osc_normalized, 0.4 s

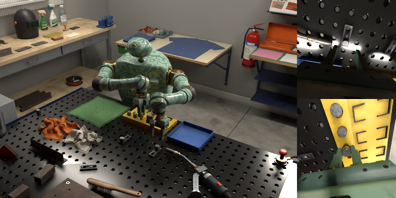R 451 112 74, 0 0 -100, -96 26 0, 25. L 673 280 96, 0 -1 -100, -27 -96 1, 50. Base. Camera 1964 664 1026, -84 -28 -47, -32 95 1

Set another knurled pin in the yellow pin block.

[0.003, -0.006, -0.047, -0.001, 0.002, 0.013, 0.79, 0.000, 0.000, 0.000, 0.000, 0.000, 0.000, 0.10, 0.000, 0.000, 0.000]
